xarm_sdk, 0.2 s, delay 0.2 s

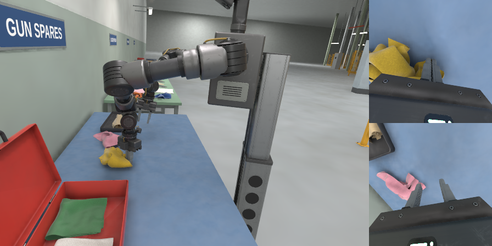R 517 -163 926, 17 4 -98, -96 -23 -18, 44. L 476 133 814, 1 0 -100, -93 38 -1, 2. Base. Camera 78 1049 1351, 15 -94 -32, -98 -18 7
right.set_servo_cartesian([516.6, -163.1, 925.9, -169.7, 0.0, -76.2])
right.set_gripper_position(342)
left.set_servo_cartesian([476.2, 133.4, 813.7, -179.7, 0.2, -112.1])
left.set_gripper_position(13)
base.move(0.0, 0.0, 0.0)

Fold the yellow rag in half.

right.set_servo_cartesian([516.9, -163.0, 925.9, -169.8, 0.0, -76.2])
left.set_servo_cartesian([472.5, 133.1, 837.4, -179.9, -0.4, -112.1])
left.set_gripper_position(0)
